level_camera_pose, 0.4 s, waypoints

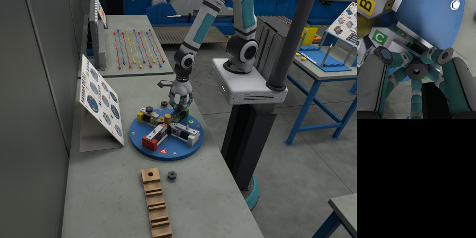R 62 728 1020, 0 100 0, 76 0 65, 32, tips 0 -24 146, 23 -8 146, 14 19 146, -14 19 146, -22 -7 146. Base. Camera 835, 5 62 78, 100 -8 0
R516682505500600500576500565032t500500500i500500500m500500500r500500500l500500500 B500500500

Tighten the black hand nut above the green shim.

R516682505500600500577500564030t500499500
